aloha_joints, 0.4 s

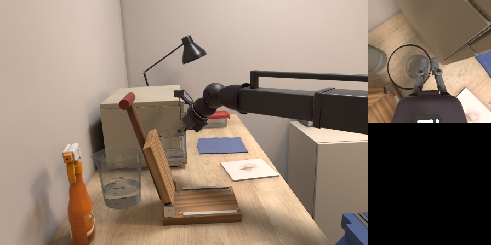R joints 45 163 182 11 -45 164, 750 -662 136, 60 -41 -69, -56 -83 1, 6. Torso joints 652. Camera 722 331 434, 0 -97 -25, -100 1 -5
[0.785, 0.163, 0.182, 0.193, -0.784, 2.863, 0.09, 0.652]

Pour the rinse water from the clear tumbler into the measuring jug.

[0.785, 0.163, 0.182, 0.194, -0.782, 2.862, 0.00, 0.700]
